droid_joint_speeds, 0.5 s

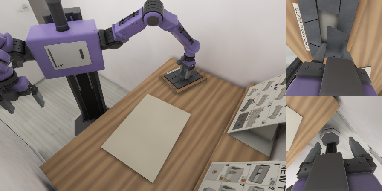R joints 159 26 37 105 -8 -90 68, 446 -155 1073, 0 0 -100, 0 -100 0, 94. L joints 142 32 -68 97 50 -54 18, 213 679 853, 0 0 -100, 99 17 0, 51. Torso joints 685. Base. Camera 953 143 1564, -65 21 -73, 30 95 2

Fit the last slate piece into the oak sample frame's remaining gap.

[0.00, 0.00, 0.00, 0.00, 0.00, 0.00, 0.00, 0.00, -0.03, 0.12, -0.02, -0.10, 0.01, 0.01, 0.04, 0.56, 0.000, 0.000, 0.000, 0.000]
